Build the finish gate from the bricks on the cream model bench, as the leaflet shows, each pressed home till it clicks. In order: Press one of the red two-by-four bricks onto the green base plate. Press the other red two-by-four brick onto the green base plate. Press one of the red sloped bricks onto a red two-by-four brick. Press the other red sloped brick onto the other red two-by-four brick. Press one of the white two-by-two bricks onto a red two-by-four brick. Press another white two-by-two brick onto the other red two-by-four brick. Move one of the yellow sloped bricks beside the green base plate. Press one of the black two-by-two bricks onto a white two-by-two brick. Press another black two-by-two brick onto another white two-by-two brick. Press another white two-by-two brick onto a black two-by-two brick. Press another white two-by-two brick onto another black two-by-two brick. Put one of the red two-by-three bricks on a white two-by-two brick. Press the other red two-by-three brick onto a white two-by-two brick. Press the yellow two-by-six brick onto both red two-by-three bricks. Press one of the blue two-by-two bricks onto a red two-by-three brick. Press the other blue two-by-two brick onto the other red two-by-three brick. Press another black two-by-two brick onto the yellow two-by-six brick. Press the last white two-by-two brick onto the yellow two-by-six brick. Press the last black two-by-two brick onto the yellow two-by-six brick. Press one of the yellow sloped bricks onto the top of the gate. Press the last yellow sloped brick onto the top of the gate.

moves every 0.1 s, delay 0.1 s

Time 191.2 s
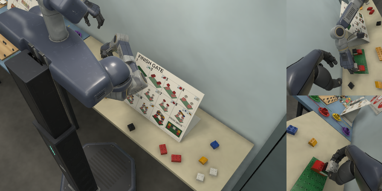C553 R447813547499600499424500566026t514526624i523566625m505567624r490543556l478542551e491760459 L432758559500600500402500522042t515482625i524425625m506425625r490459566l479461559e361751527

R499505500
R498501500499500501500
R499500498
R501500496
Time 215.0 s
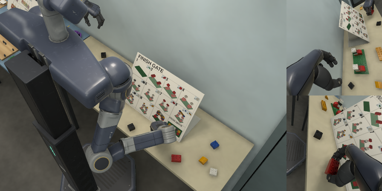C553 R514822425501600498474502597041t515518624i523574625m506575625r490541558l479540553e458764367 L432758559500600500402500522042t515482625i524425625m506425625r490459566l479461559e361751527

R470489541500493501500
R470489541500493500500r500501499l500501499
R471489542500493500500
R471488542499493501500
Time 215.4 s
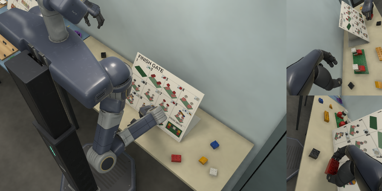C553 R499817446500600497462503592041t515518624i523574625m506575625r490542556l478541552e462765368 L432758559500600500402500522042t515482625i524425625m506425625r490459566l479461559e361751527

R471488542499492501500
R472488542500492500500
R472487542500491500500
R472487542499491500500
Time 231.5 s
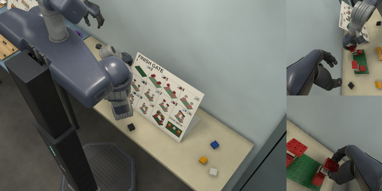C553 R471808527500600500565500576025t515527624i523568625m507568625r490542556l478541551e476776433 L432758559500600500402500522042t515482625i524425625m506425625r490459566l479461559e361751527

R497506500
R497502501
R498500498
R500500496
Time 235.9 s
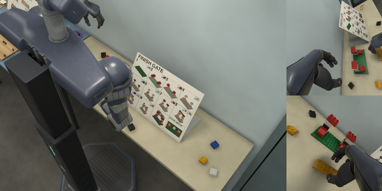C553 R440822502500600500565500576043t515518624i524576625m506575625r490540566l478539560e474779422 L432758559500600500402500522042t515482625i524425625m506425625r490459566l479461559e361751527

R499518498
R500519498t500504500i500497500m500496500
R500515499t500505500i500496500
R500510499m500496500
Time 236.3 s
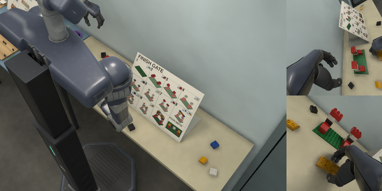C553 R439830502500600500565500576039t515520624i524574625m506573625r490540566l478539560e474779421 L432758559500600500402500522042t515482625i524425625m506425625r490459566l479461559e361751527

R499505499t500504500i500497500m500496500
Rt500503500i500497500m500496500
Rt500503500i500497500m500496500
Rt500504500i500497500m500499500
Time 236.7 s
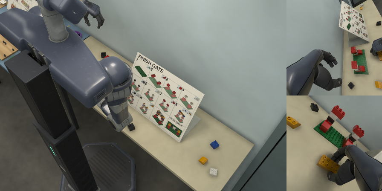C553 R439832502500600500565500576030t515524624i524569625m506568625r490540566l478539560e474779421 L432758559500600500402500522042t515482625i524425625m506425625r490459566l479461559e361751527

R501497499t500499500i500497500m500501500
R501493499i500497501
R500487499t501512497i500497499m500494498r500500499l500500499
R500481499t502525493i499492498m499488496r500500497l501500497
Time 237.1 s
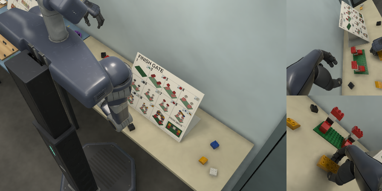C553 R439829502500600500565500576029t515524624i524567625m507568625r490540566l478539559e474779421 L432758559500600500402500522042t515482625i524425625m506425625r490459566l479461559e361751527

R500476500501501501500t503533488i498487495m499485494
R502472502502501501500i498486496m499485494r500500497l501501497
R505466509504501502500t503530489i498485495m499484494r500500497l501501497
R509460517505502502500r500500497
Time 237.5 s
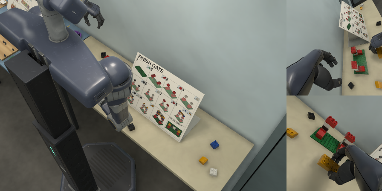C553 R440816504498600504566498575026t515527624i523568625m506568625r490540562l479540555e474779422 L432758559500600500402500522042t515482625i524425625m506425625r490459566l479461559e361751527

R513460525504502502500m500484494r500500497l500500498
R516464532
R520475538499501499500r500501497l500500498e492492529
R523487541497500498500
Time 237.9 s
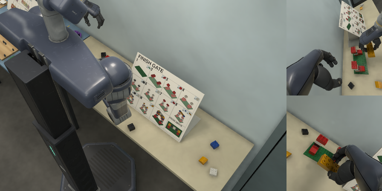C553 R447801519497600506567497574026t516527624i523567625m506567625r491540559l479540553e471776432 L432758559500600500402500522042t515482625i524425625m506425625r490459566l479461559e361751527

R523497540497500499500
R523502536498500499500t502531488r499501498l500501499
R518505527498500498500
R513506518498500499500
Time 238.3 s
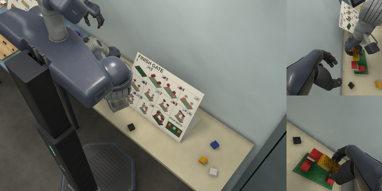C553 R456802535499600501567500574026t515527624i523567625m506567625r490542556l479541551e471772444 L432758559500600500402500522042t515482625i524425625m506425625r490459566l479461559e361751527

R507504508499500499500r500502499l500501499
hold
hold
hold
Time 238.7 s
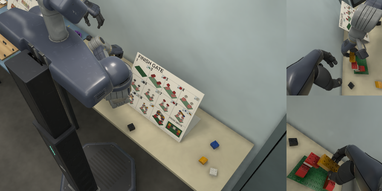C553 R458803537500600500567500574026t515527624i523567625m506567625r490543556l478542550e471771446 L432758559500600500402500522042t515482625i524425625m506425625r490459566l479461559e361751527

R500499499
R499502500499499497500
R498506501496497491500
R498505501496497490500
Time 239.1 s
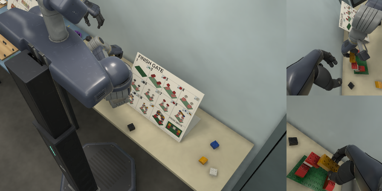C553 R458804537507600497565498576026t515527624i523567625m506567625r490543556l478542550e470770448 L432758559500600500402500522042t515482625i524425625m506425625r490459566l479461559e361751527

R499502502498498495500
R499500501
R498499498500501500500
R499499496500502500500
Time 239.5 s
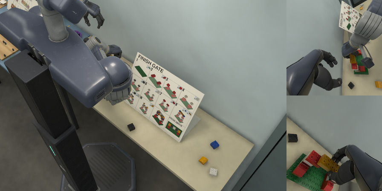C553 R458805538511599495564496576026t515527624i523567625m506567625r490543556l478542550e469768450 L432758559500600500402500522042t515482625i524425625m506425625r490459566l479461559e361751527

R502499498
R502500500
R499500500500499500500
R498500498
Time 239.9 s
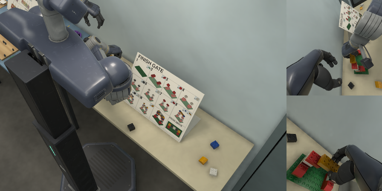C553 R458805538511599495565497576026t515527624i523567625m507567625r490543556l478542550e469768450 L432758559500600500402500522042t515482625i524425625m506425625r490459566l479461559e361751527

R500500496
R502500496
R501501498
R500503500
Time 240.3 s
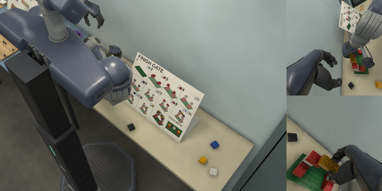C553 R458805538511599495564496576026t515527624i523567625m507567625r490543556l478542550e469769449 L432758559500600500402500522042t515482625i524425625m506425625r490459566l479461559e361751527

R500507500
R500509500
hold
hold
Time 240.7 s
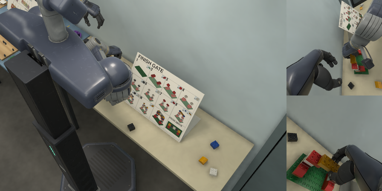C553 R458806538511599496565496576025t514526624i523567624m506567624r490543556l478542550e469768449 L432758559500600500402500522042t515482625i524425625m506425625r490459566l479461559e361751527

R500503499
R500500499
R500496499
R500493499
hold
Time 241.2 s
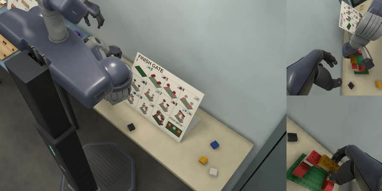C553 R458805538511599495565497576026t515526624i523567624m506567625r490543556l478542550e469768450 L432758560500600500402500522042t515482625i524425625m506425625r490459566l479461559e361751527

hold
R500498498
hold
hold
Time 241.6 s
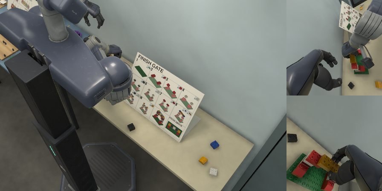C553 R458804538511599495564497576026t515526624i523567624m507567625r490543556l478542550e469768450 L432758559500600500402500522042t515482625i524425625m506425625r490459566l479461559e361751527

hold
R500498499
hold
R500498499
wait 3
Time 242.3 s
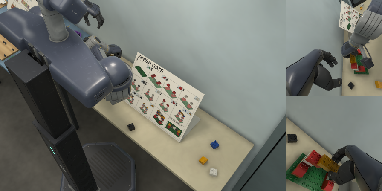C553 R458804538511599495564496576026t515526624i523567624m507567625r490543556l478542550e469768450 L432758559500600500402500522042t515482625i524425625m506425625r490459566l479461559e361751527

R500502498
R500505498
R500507498
R500507498
hold
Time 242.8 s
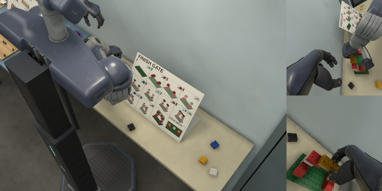C553 R458806538511599495565496576025t514526624i523567624m506567625r490543556l478542550e469769449 L432758559500600500402500522042t515482625i524425625m506425625r490459566l479461559e361751527

R500505498
hold
hold
R500508498
R500510498t503524493i499490498m499488496
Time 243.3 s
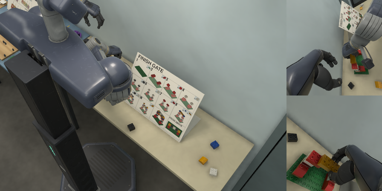C553 R458806538511599496565496576025t514527624i523567624m506567625r490543556l478542550e469768449 L432758559500600500402500522042t515482625i524425625m506425625r490459566l479461559e361751527

R500506497t501508498i500497499m500496499
R500502497499500500500t500499500i500501500m500501500
R500500498t500498500i500502500m500502500
R500497498t500497500i500503500m500503500
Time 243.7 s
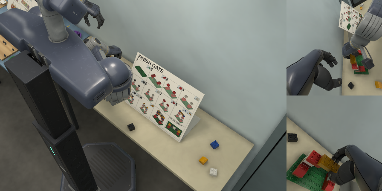C553 R458806538511599495565496576029t514525624i523568625m506569625r490543556l478542550e469769449 L432758559500600500402500522042t515482625i524425625m506425625r490459566l479461559e361751527

R500493497t500497500i500504500m500504500
R500490497t501493500i500506500m500505500r500498504l501498502
R500485498t501495500i500503500l500498505
R499481499i501502500m500503500r500498507l500499504
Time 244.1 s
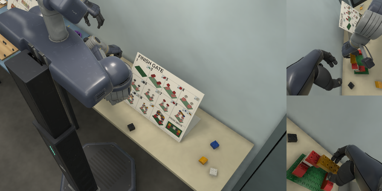C553 R458804538512599495565496576037t514521624i523573625m506573625r490543557l478541551e469768450 L432758559500600500402500522042t515482625i524425625m506425625r490459566l479461559e361751527

R490482496501499501500i501501501r500499504l500499506
R479484493502497502500r500500504
R466488489502496503500r500500502
R456493486502496504500r500500502l501500502
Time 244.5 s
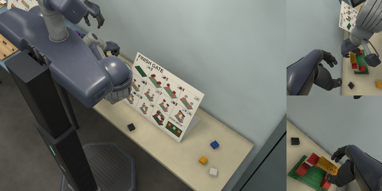C553 R451796536509600497563496578043t515518624i524576626m506576625r490541564l478539558e467768450 L432758559500600500402500522042t515482625i524425625m506425625r490459566l479461559e361751527

R452503485502495504500r500500502 L500499498
R452514485502495503500
R454523485501496503500r500499501
R456528486500496503500
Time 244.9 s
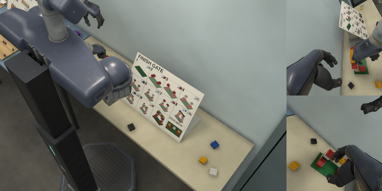C553 R430799530504600501557497582043t515518624i524575626m506576625r490541566l479539560e461768448 L432758559500600500402500522042t515482625i524425625m506425625r490459566l479461559e361751527

R457530486500496502500
R458530486500497501500
R461528486500497501500
R466526487500497502500
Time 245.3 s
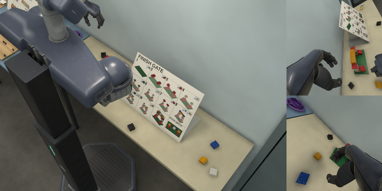C553 R411813524502600500553499585043t515518624i524575626m506576625r490540566l479539560e453766448 L432758559500600500402500522042t515482625i524425625m506425625r490459566l479461559e361751527

R474520490500498502500
R482514492500498501500
R490507496
R497502498
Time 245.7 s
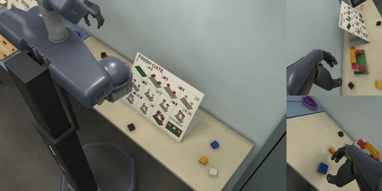C553 R400821520501600500550500587043t515518624i524575626m506576625r490540566l479539560e448764448 L432758559500600500402500522042t515482625i524425625m506425625r490459566l479461559e361751528

hold
hold
R498501502500495501500
R495503504500490501500
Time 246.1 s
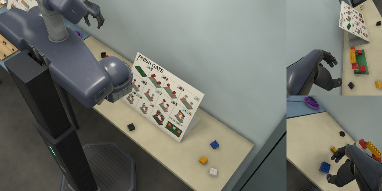C553 R399822521500600500547500588043t515518624i524575626m506576625r490540566l479539560e449764448 L432758559500600500402500522042t515482625i524425625m506425625r490459566l479461559e361751528

R497507502500492500500
R499510499
R500515499
R500518499t500504501i500495500m500497501
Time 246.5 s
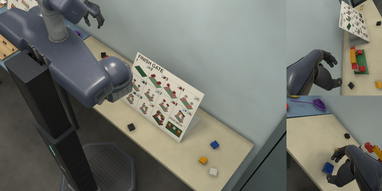C553 R398826522500600500541500591043t515518624i524575626m506576625r490540566l479539560e449764448 L432758559500600500402500522042t515482625i524425625m506425625r490459566l479461559e361751527

R500515499i500494500m500496501
R500510499t500505500i500494500m500495500
Rt500505500i500494500m500494500
R500501498t500505500i500494500m500494500
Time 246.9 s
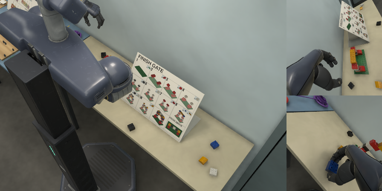C553 R398832522500600500541500591031t515523625i524568626m506570625r490540566l479539560e448763448 L432758559500600500402500522042t515482625i524425625m506425625r490459566l479461559e361751527

Rt500505500i500494500m500495500
Rt500502499i499498499m500499499
R500497499t501514496i498493497m500494497r500501498l500501498
R500493499t503527492i498487496m500489496r500500497l500500497
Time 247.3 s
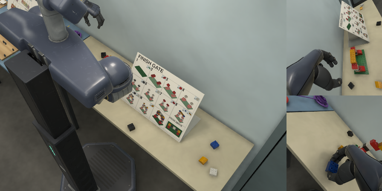C553 R398831522500600500541500591028t515524624i524566625m506567625r490540566l479539559e448763448 L432758559500600500402500522042t515482625i524425625m506425625r490459566l479461559e361751527

R501486499t504534487i498483494m499485494r500500497
R502482499t504533488r500500497l501500497
R508482503501501500500i497482494m499485494r500500497
R515483508502501500500r500500497l501501498
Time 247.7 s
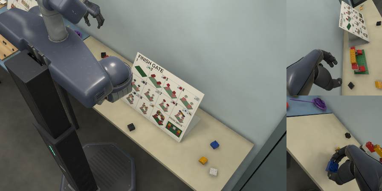C553 R400825523500600501541500591026t515526624i524566625m506567625r490540562l479539556e450765448 L432758559500600500402500522042t515482625i524425625m506425625r490459566l479461559e361751527

R522480514502500500500r500500497l500500498
R529475518
R532473520501501500500t503532488r500501497l500500498
R533472521502501500500
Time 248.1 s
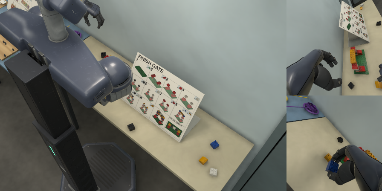C553 R411814531499600503542498591026t515526624i523566625m506567625r491540558l479539553e457767448 L432758559500600500402500522042t515482625i524425625m506425625r490459566l479461559e361751527

R534472521
R535473521501501500500r499501499l500501499
R537477522501504500500
R538482522500508500500
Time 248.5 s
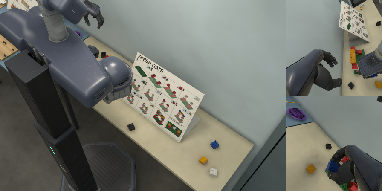C553 R425804540499600504543497590025t515526624i523566625m506567625r490541557l479540552e461767450 L432758559500600500402500522042t515482625i524425625m506425625r490459566l479461559e361751527

R537491519498512500500r500501499l500501499
R535499515498513500500
R528504509498513500500
R520506505498512500500
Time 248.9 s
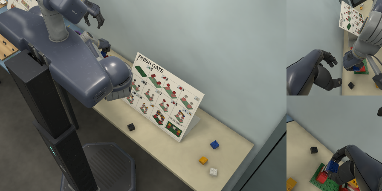C553 R442802548499600501560500580025t515526624i523566625m506567625r490542556l478541551e464762457 L432758559500600500402500522042t515482625i524425625m506425625r490459566l479461559e361751527

R510504501499507500500
R503500499
hold
hold
R502504497501501499500
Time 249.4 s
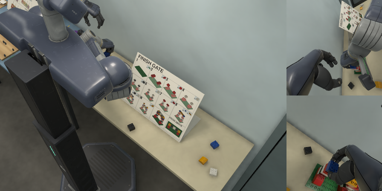C553 R445803549499600500565501576025t515526624i523566625m506567625r490542556l478541551e463761458 L432758559500600500402500522042t515482625i524425625m506425625r490459566l479461559e361751527

R503507495
R504505497
R503501501
R501500499500500499500
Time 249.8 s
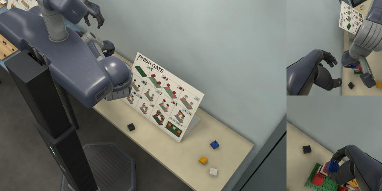C553 R446805549500600501566499575025t515526624i523566625m506567625r490542556l478541551e464762457 L432758559500600500402500522042t515482625i524425625m506425625r490459566l479461559e361751527

R499500496
R499500498
R501500500
R501500499
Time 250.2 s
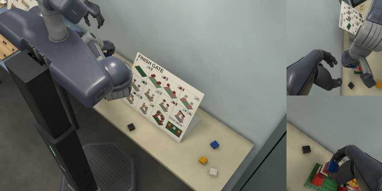C553 R446805549501600501566499575025t515526624i523566625m506567625r490542556l478541551e464762457 L432758559500600500402500522042t515482625i524425625m506425625r490459566l479461559e361751527

R499501497
hold
R500502498
R500506499
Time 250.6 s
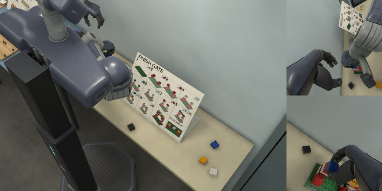C553 R446805548501600501566499575025t515526624i523566625m506567625r490542556l478541551e464762457 L432758559500600500402500522042t515482625i524425625m506425625r490459566l479461559e361751527

R500509499
R501509498
hold
hold
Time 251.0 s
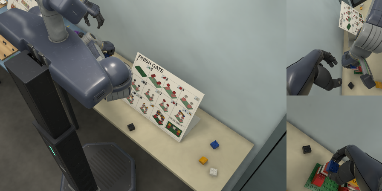C553 R446806549501600501566498575025t515526624i523566625m506566625r490542556l478541551e464762457 L432758559500600500402500522042t515482625i524425625m506425625r490459566l479461559e361751527

R501509498
R501511498t502525492i499487496m500489496r500501500
R501507498t501509498i500496499m500496499r500501500
R501502498t500499500i500501500m500501500r500499500
R500500498t500498500i500502500m500502500r500499500
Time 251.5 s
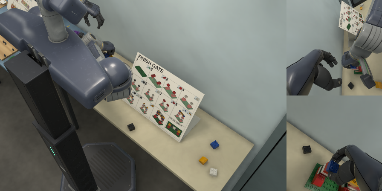C553 R446807549501600501566499575027t515524624i523566625m506567625r490543556l478541551e464762457 L432758559500600500402500522042t515482625i524425625m506425625r490459566l479461559e361751527

R500499498t500498500i500503500m500503500
R500497498t500497500i500504500m500504500
Rt500494500i500507500m500507500r500500503l500500503
Rt501496500r500499503l500499503
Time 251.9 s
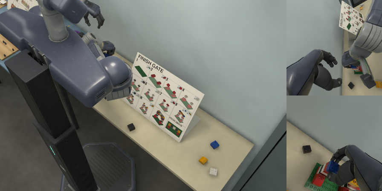C553 R446806549501600501566499575035t514521624i523570625m506571625r490542556l478541551e464762457 L432758559500600500402500522042t515482625i524425625m506425625r490459566l479461559e361751527

Rr500499507l501498506
R500499499l500499503
R500495499l500500503
R500491498t500501500r500500502l500500502
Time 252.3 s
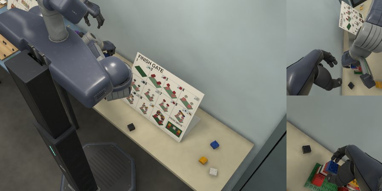C553 R446806549501600501566499575042t515518624i523575625m506576625r490541563l478540556e464762457 L432758559500600500402500522042t515482625i524425625m506425625r490459566l479461559e361751527

R500485498r500500502
R500481497t499500500i500501500
R504482489t500499500r500500501l501500501
R508485478
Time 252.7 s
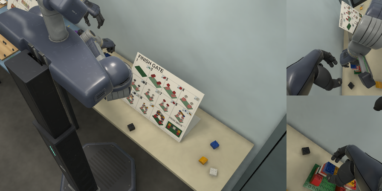C553 R446799548501600501566499575042t515518624i523575625m506576625r490541565l478540558e464763457 L432758559500600500402500522042t515482625i524425625m506425625r490459566l479461559e361751527

R513487467
R518487459499500500500l500499501
R521488454
R522489452
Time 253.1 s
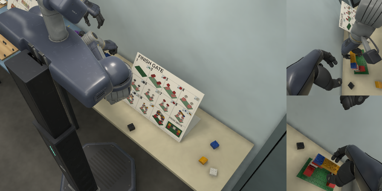C553 R452794535501600501566499575043t515517624i523576625m506576625r490541566l479539559e468769448 L432758559500600500402500522042t515482625i524425625m506425625r490459566l479461559e361751527

R524491452
R525492453
R525494453
R526495453
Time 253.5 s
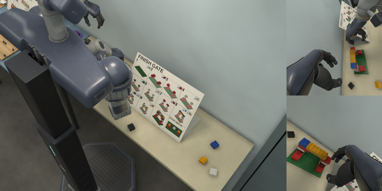C553 R462790515500600501566499575043t515517624i523576625m506576625r490541566l479539560e474777432 L432758559500600500402500522042t515482625i524425625m506425625r490459566l479461559e361751527

R528496453
R529497454
R530498455
R530499456
